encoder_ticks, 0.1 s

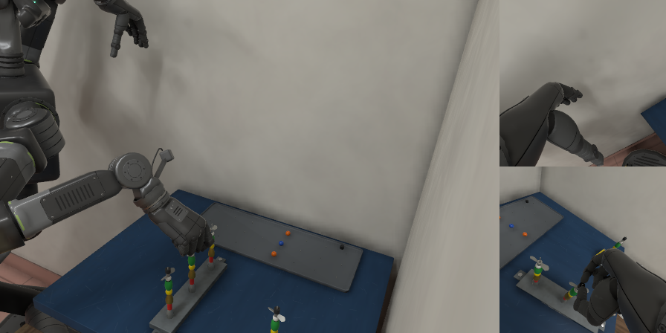R joints 110 126 -96 133 -121 74 -115, 264 -542 133, 15 11 -98, 60 -80 0, 1, tips 17 34 105, 19 57 107, 6 44 64, -10 41 57, -22 41 51. L joints 161 -11 -92 72 118 -115 104, 298 -96 469, 1 10 -99, -85 -52 -6, 96, tips 15 12 123, 21 -106 124, 4 -106 125, -13 -107 122, -28 -104 102. Torso joints 242. Base. Camera -31 -1173 693, 50 74 -45, 84 -54 6
3300,3484,952,3556,675,2886,741,1,17,34,105,19,57,107,6,44,64,-10,41,57,-22,41,51,3876,1927,999,2864,3396,737,3236,96,15,12,123,21,-106,124,4,-106,125,-13,-107,122,-28,-104,102,242,0,0,2048

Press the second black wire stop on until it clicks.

3299,3485,946,3557,669,2883,744,5,17,30,105,19,59,107,6,44,64,-10,41,57,-21,40,52,3876,1927,999,2865,3396,737,3237,96,15,12,123,21,-106,124,4,-106,125,-13,-107,122,-28,-104,102,242,0,0,2048
